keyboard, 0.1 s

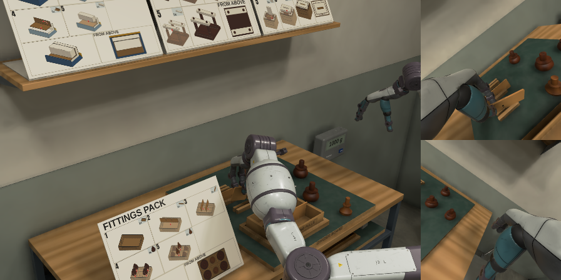R 685 759 1802, 0 100 0, -65 0 76, 119, tips 21 -14 152, 30 130 154, 6 130 155. L 138 903 1503, 0 100 1, 50 1 -87, 0, tips 22 -46 153, 32 -65 153, 6 -64 151. Base. Camera 1026, 1 43 90, 100 -3 0

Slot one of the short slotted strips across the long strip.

L> d7 r7 s3 e4
